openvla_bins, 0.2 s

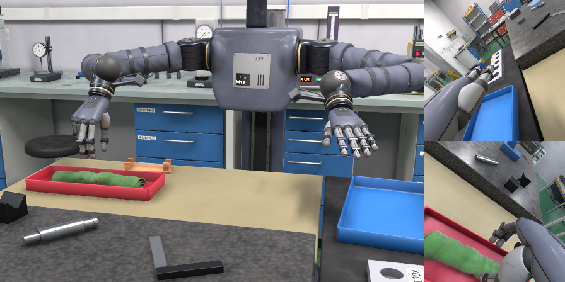R -293 23 1234, 1 97 25, -31 24 -92, 51, tips 15 14 124, 24 79 125, 6 80 125, -10 40 66, -22 39 60. L 281 54 1068, 0 100 -5, 3 5 100, 30, tips 55 -104 75, 27 -143 97, 5 -153 102, -18 -144 98, -40 -122 85. Base. Camera 1238, -1 -97 -26

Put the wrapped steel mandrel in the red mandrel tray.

128 111 124 128 128 128 134 128 128 128 128 128 128 128 128 128 128 128 128 128 128 128 128 128 128 128 128 128 80 128 128 128 128 128 128 128 128 128 128 128 128 128 128 128 128 128 128
